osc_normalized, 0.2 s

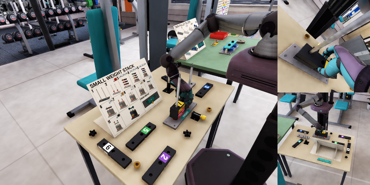R 318 176 97, -5 13 -99, -98 -18 3, 39, tips 16 20 124, 24 75 125, 6 75 125, -10 43 56, -22 42 51. Base. Camera -84 801 640, 65 -51 -56, -64 -76 -5

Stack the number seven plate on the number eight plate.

[-0.001, 0.000, -0.007, 0.000, 0.000, 0.000, 0.32, -0.015, -0.234, 0.084, 0.013, 0.130, 0.032, 0.002, 0.117, 0.038, 0.000, 0.000, 0.000, 0.000, 0.000, 0.000, 0.000, 0.000, 0.000]
